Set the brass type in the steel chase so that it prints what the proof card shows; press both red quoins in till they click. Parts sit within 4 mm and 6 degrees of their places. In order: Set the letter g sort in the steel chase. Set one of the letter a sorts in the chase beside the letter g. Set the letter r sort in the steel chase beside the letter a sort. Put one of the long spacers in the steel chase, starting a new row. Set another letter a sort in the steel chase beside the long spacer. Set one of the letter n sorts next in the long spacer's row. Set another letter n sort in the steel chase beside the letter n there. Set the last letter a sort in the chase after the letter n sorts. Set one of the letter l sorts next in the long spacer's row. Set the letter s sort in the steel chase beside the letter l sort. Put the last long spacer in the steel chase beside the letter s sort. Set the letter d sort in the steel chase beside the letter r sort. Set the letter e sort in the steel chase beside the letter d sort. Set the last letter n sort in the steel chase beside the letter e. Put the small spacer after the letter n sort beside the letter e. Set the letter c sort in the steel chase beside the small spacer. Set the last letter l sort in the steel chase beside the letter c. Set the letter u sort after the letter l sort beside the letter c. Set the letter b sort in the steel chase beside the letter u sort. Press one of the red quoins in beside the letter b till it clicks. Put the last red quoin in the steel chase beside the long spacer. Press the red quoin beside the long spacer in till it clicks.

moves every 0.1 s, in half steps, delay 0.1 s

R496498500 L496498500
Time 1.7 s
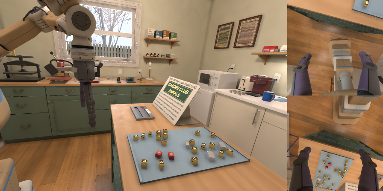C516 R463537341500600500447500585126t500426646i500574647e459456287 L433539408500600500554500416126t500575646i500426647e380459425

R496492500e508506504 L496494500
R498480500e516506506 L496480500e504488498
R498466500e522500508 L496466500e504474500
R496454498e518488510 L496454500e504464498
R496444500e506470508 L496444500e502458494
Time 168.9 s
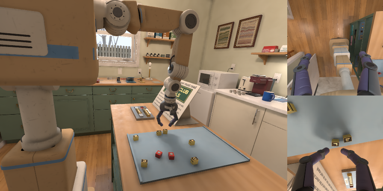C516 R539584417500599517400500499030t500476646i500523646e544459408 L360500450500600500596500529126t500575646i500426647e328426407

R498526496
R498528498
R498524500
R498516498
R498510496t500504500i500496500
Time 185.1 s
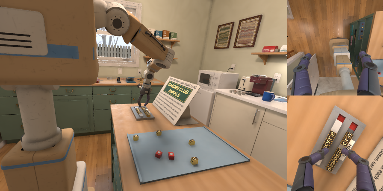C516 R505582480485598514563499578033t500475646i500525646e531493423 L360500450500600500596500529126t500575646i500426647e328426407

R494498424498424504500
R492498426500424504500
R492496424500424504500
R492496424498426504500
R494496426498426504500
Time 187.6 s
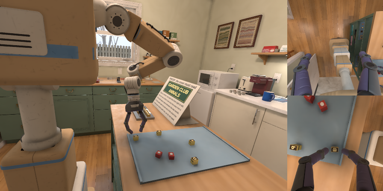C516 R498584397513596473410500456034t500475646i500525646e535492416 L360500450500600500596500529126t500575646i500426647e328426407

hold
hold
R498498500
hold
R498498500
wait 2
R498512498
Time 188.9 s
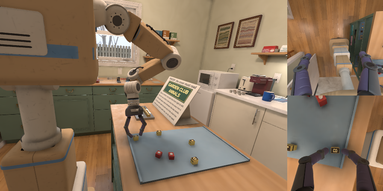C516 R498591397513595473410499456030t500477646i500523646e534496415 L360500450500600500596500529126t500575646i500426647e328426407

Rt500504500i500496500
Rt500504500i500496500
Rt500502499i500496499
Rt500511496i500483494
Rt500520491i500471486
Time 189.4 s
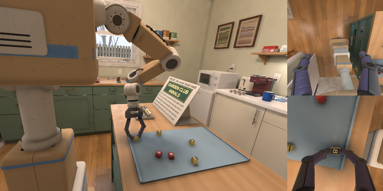C516 R498593398513596473410500456021t500481645i500519646e534496415 L360500450500600500596500529126t500575646i500426647e328426407

Rt500522490i500468484
R500494498i500470485
R500474498t500520491i500472486
R498454502t500518492i500473487
R498446520500490500500t500518493i500474488
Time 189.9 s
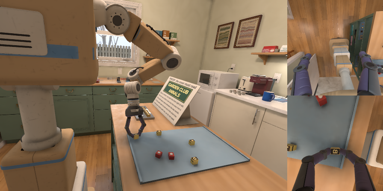C516 R498588398513596474410499456018t500483645i500517646e535494416 L360500450500600500596500529126t500575646i500426647e328426407

R501448542500478498500t500517493e493478538
R503466562500460498500i500475488e477486551
R502482578500440500500i500475489e467488559
R502492582500428500500t500516493i500476489e461488561
R504496582500424498500i500477490e463488555
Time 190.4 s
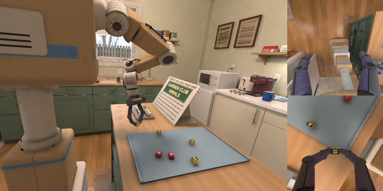C516 R499580416522596482438499421018t500483645i500517646e529489428 L360500450500600500596500529126t500575646i500426647e328426407

R504496580500424498500e465482549
R504496580500426500500t500516494e471468545
R504496580502426500500e475462539
R504496582502422500500e481460532
R504496580500422500500t500515494e494472514
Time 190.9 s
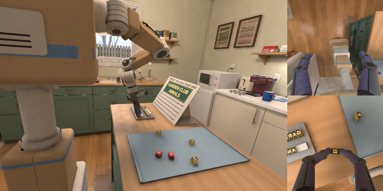C516 R501580440529596501506499400018t500483645i500517646e521481439 L360500450500600500596500529126t500575646i500426647e328426407

R506496580500424500500i500479491
R506496580502424500500t500514494
R506496580502424500500i500480492
R506494582502424502500
R506496582502422502500
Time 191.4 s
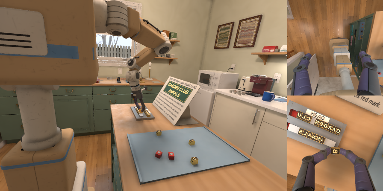C516 R502580463522596519570499428018t500483645i500517646e526476437 L360500450500600500596500529126t500575646i500426647e328426407

R506496582502422500500
R506494582502424500500
R506494582500422502500
R506496582500422502500t500513495i500481492e490490512
R506496584502428502500e477494525
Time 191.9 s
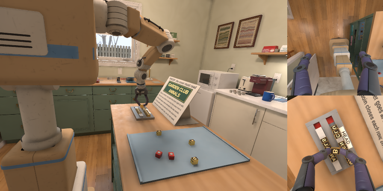C516 R504581487503596528600498494018t500483645i500517646e527474436 L360500450500600500596500529126t500575646i500426647e328426407

R506498582502438502500e465504533
R506512574502458502500
R503524562502478500500
R501534536
R498536510502498500500
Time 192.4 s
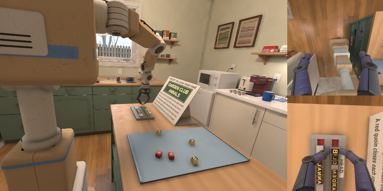C516 R505586506493596528596499528018t500483645i500517646e515479445 L360500450500600500596500529126t500575646i500426647e328426407

R498524496
hold
hold
hold
hold
hold
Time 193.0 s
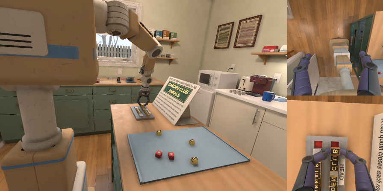C516 R505590506493596528596499528018t500483645i500517646e513482445 L360500450500600500596500529126t500575646i500426647e328426407

hold
R500494494
hold
R498494496
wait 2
R498496496
R498500494
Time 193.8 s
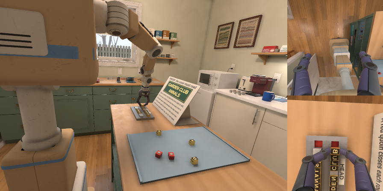C516 R505589505493596528596499528018t500483645i500517646e514482445 L360500450500600500596500529126t500575646i500426647e328426407

R498502494
R498502494
R498504494
R500506492
R500502492
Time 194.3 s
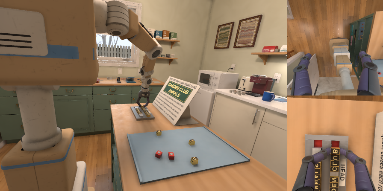C516 R505592505493596528596499528018t500483645i500517646e513484445 L360500450500600500596500529126t500575646i500426647e328426407

R500498492
hold
hold
hold
R498498496t500506498i500490497
Rt500501500i500499500
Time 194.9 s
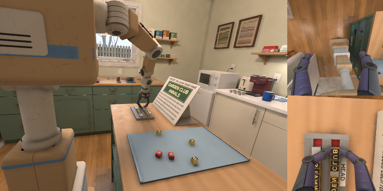C516 R505592504493596529596499528018t500483645i500518646e514484444 L360500450500600500596500529126t500575646i500426647e328426407

Rt500498500i500502500
R500494496t500496500i500504500
R500476496t500495500i500504500
R500454490500502500500
R505450454500512500500t500497500i500502500
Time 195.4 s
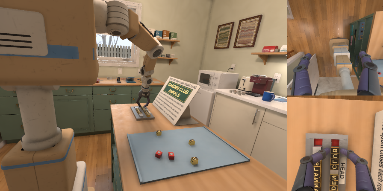C516 R505588503493596529596499527028t500477646i500522646e517480443 L360500450500600500596500529126t500575646i500426647e328426407

R508456414500526500500i500502500
R512472390500544500500
R513488380498560500500t500499500
R513496374498570500500
R511498376500574500500
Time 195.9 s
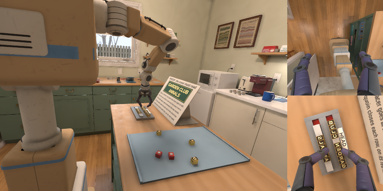C516 R509582475506596529598499482032t500475646i500524647e533473428 L360500450500600500596500529126t500575646i500426647e328426407

R513500378500574500500
R515500374500574500500
R515498376500574500500e506502490
R515498378498574500500
R515498376498576500500
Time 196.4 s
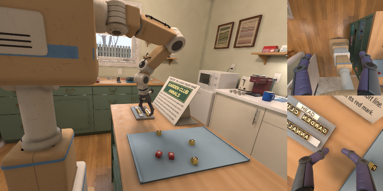C516 R514582441523596519564500423033t500475646i500524647e538474422 L360500450500600500596500529126t500575646i500426647e328426407

R515500376500576500500
R515500378500574500500
R515498376498574500500
R515498376498574500500
R515498378498576500500
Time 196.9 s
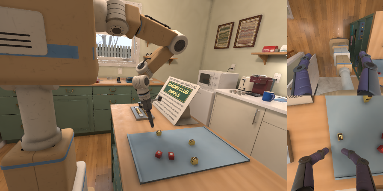C516 R519582408529596500499500400033t500475646i500524647e540476417 L360500450500600500596500529126t500575646i500426647e328426407

R517498378500574500500
R515498376500570500500
R513500382498554500500
R514502394500538502500
R512504420500520502500e507500474
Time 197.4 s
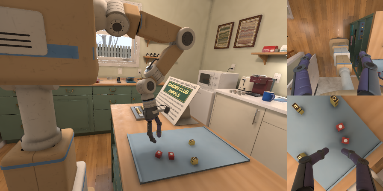C516 R523583375525595484445500416033t500475646i500524647e544474408 L360500450500600500596500529126t500575646i500426647e328426407

R509506452500506502500e502512482
R503504474e502506490
hold
hold
hold
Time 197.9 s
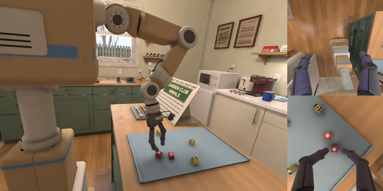C516 R524584369524596483443499418033t500475646i500524647e544476405 L360500450500600500596500529126t500575646i500426647e328426407

R498510498
R500524500
R500528500
R498526498t500504500i500495500
R496520498
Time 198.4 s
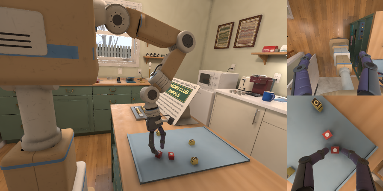C516 R525590369524596483443499418031t500476646i500524647e543481407 L360500450500600500596500529126t500575646i500426647e328426407

R498512498i500495500
R500506498t500504500i500495500
Rt500499500i500499500
Rt500506498i500489496
Rt500514494i500477490
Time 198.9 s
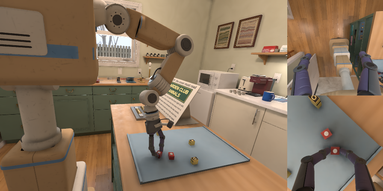C516 R524592370524596483443499418022t500480645i500518646e542483407 L360500450500600500596500529126t500575646i500426647e328426407

Rt500522490i500468483
R498498496i500470484
R498494496t500522491i500471485
R498474496t500521491
R496454502502498500500
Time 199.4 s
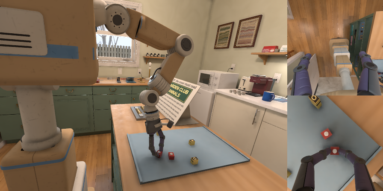C516 R524590369524596483443499418017t500482645i500516645e543482407 L360500450500600500596500529126t500575646i500426647e328426407

R481446526502492500500t500520492i500472486
R463446555500484500500
R456464571498470500500
R454484579500456498500t500518492i500474487e467556561
R460496593502446498500i500475488e444574585
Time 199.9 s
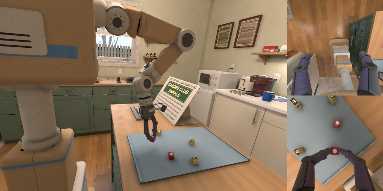C516 R515580384526596488463499407018t500482645i500516645e541480412 L360500450500600500596500529126t500575646i500426647e328426407

R470498609502436498500t500517493i500476489e438556585
R477500619502428496500e448530571
R481500620502428496500t500516493i500477489
R485498618502430498500i500477490
R487498620502426498500
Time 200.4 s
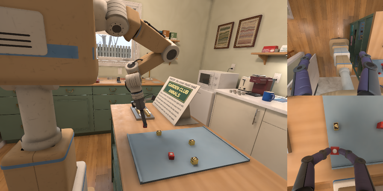C516 R508580417528596507526500403018t500482645i500516646e532484426 L360500450500600500596500529126t500575646i500426647e328426407

R491498618502428500500
R493496618502430500500
R495494618502430500500
R495494622502426502500
R495494622502426502500
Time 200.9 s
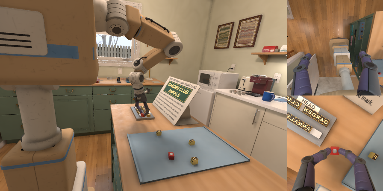C516 R506580450517596523581500441018t500482645i500516646e536477423 L360500450500600500596500529126t500575646i500426647e328426407

R497494622504428502500t500515494i500478490
R497494620502428502500
R497494622502428502500
R497494624502430502500e467504545
R499496618502438502500e451510559
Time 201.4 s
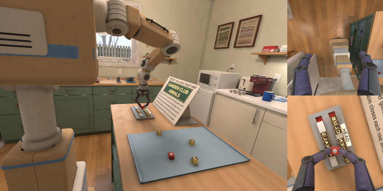C516 R505580484498596528600501504018t500482645i500516646e532477430 L360500450500600500596500529126t500575646i500426647e328426407

R497496616502454500500e435516565
R496500610502472500500e418520572
R496508578502488500500e421518562
R497520538e443522537
R498522510e466520515
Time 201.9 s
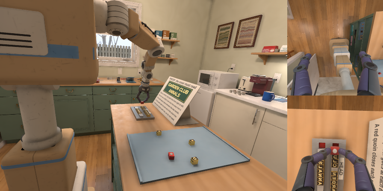C516 R504583509490596527596502529018t500482645i500516646e514482445 L360500450500600500596500529126t500575646i500426647e327426407

Ri500479491
R500500494
hold
hold
R498504496
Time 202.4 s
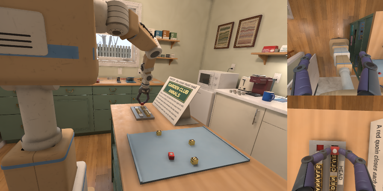C516 R504585509490596528596502528018t500482645i500516646e513483445 L360500450500600500596500529126t500575646i500426647e328426407

R498512494
R498516492
R498516494
R498512496
R498510496
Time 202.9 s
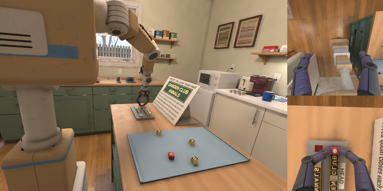C516 R504590509490596528596502528018t500482645i500516646e510486445 L360500450500600500596500529126t500575646i500426647e328426407

R498506496
R500502496
R498498496
hold
hold
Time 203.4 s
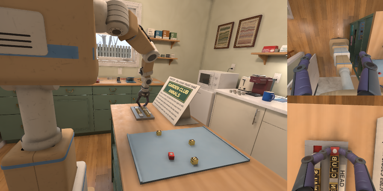C516 R504592509490596528596502528018t500482645i500516646e509488445 L360500450500600500596500529126t500575646i500426647e328426407

hold
R500500496t500523489i500469483
R500504496t500527486i500463478
R500506494t500528486i500462478
R500510494t500528485i500461477
R500512494t500528485i500461476
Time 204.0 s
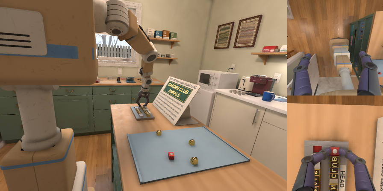C516 R504592509490595528596502528017t500482645i500516645e508489446 L360500450500600500596500529126t500575646i500426647e328426407

R500512494
Rt500529485i500459474
Rt500528486i500460476
R500504494t500523489i500467482
R498498494t500520492i500471486
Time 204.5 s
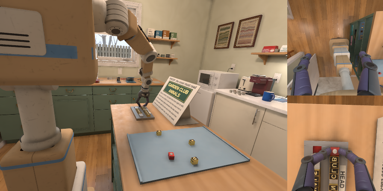C516 R504592509490595528596501528017t500482644i500516645e508489446 L360500450500600500596500529126t500575646i500426647e328426407

R498494494
R498490494
hold
Rt500517493i500475489
Rt500516493i500476489
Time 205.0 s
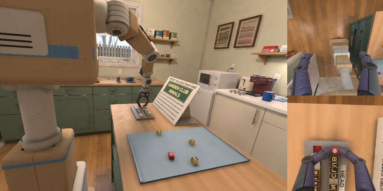C516 R504592509490596528596501528018t500482645i500516646e509488445 L360500450500600500596500529126t500575646i500426647e328426407

Rt500516494
Rt500512496i500482493
R498496496t500504499i500494498
R498498496t500499500i500501500
Rt500497500i500503500
R500492496t500495500i500504500
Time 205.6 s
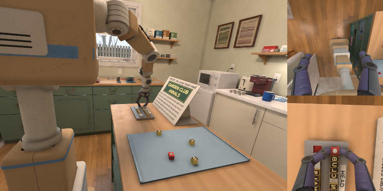C516 R504592509490596528596501528022t500480646i500518646e509488445 L360500450500600500596500529126t500575646i500426647e328426407

R500472496
R500454488500502500500t500498500i500504500e526458499
R501452452498508498500t500499500
R502458414496516498500i500503500
R504472392492530500500t500499500
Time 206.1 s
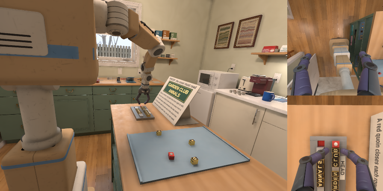C516 R505583500493596527598501522031t500476646i500523646e521477440 L360500450500600500596500529126t500575646i500426647e328426407

R505488382488540500500
R505496378486546500500
R503498378486548500500
R507500378486550500500
R509498376486550502500
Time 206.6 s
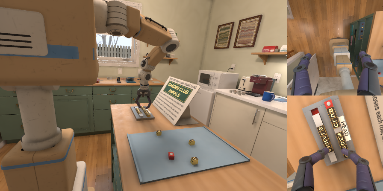C516 R507582467503598518598501479032t500475646i500524646e534474427 L360500450500600499596500529126t500575646i500426647e328426407

R513498378486550504500
R517498378486550506500
R521498380488550506500
R525498383488548506500
R529498379488550508500
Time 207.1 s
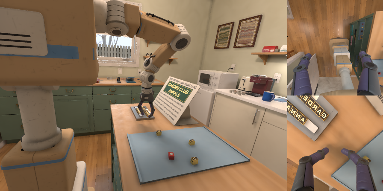C516 R513582431502600504574501433033t500475646i500524646e543470412 L360500450500600500596500529126t500575646i500426647e328426407

R533498381490550510500
R536498385492548510500
R539498383492548512500
R542496387494548512500
R546496385494550512500e501460476
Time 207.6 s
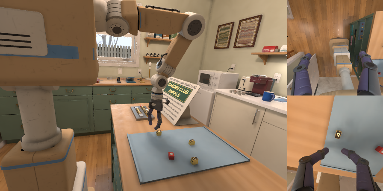C516 R524582400492600498535500406033t500475646i500524646e548460394 L360500450500600500596500529126t500575646i500426647e328426407

R548498387496548512500e496480514
R548498391498544512500e497504528
R546500397500534510500e497536534
R540500405500524506500e497564532
R526504429
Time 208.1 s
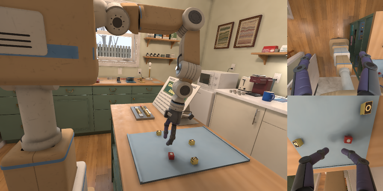C516 R536582374483599498504499400033t500475646i500525646e547464401 L360500450500600500596500529126t500575646i500426647e328426407

R515508456502504500500
R507506476
hold
hold
hold
hold
